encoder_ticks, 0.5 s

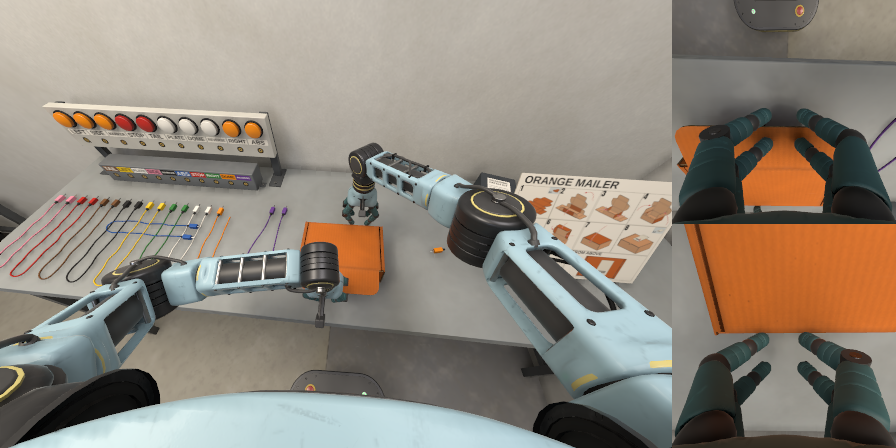R joints 77 -1 -96 37 86 -76 -50, 585 -41 87, 0 -1 -100, 2 100 -1, 30, tips 18 -23 131, 19 23 131, -19 23 131, -19 -23 131. L joints 44 29 -78 121 -141 97 172, 340 42 82, 17 -1 -99, 2 100 0, 25, tips 19 21 131, 19 -21 131, -19 -20 131, -19 20 131. Torso joints 822. Base. Head 4 53. Camera 128 5 654, 60 4 -80, 6 -100 0
2920,2037,956,2466,3028,1183,1478,30,18,-23,131,19,23,131,-19,23,131,-19,-23,131,2546,2375,1158,3425,446,3157,4008,25,19,21,131,19,-21,131,-19,-20,131,-19,20,131,822,0,0,2048,2089,2650

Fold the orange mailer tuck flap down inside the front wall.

2919,2035,956,2462,3027,1185,1475,30,19,-23,131,19,24,131,-19,23,131,-19,-23,131,2508,2373,1126,3360,394,3085,3989,25,19,21,131,19,-21,131,-19,-21,131,-19,21,131,822,0,0,2048,2090,2650
